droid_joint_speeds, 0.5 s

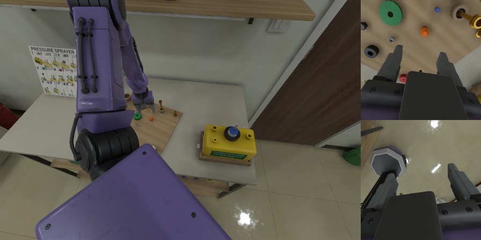R joints 153 6 -54 79 48 -96 -26, 416 -569 465, 0 0 -100, 0 -100 0, 94. L joints 146 35 -43 115 11 -22 0, 288 537 118, 0 -1 -100, 79 -61 0, 65. Torso joints 822. Base. Head 48 56. Camera 98 53 746, 37 42 -83, 74 -67 0

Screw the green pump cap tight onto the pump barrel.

[0.00, 0.01, 0.00, -0.01, 0.00, 0.00, 0.00, 0.00, -0.22, 0.44, -0.01, -0.44, 0.03, -0.02, 0.00, 0.31, 0.000, 0.000, 0.000, 0.000, 0.00, 0.00]
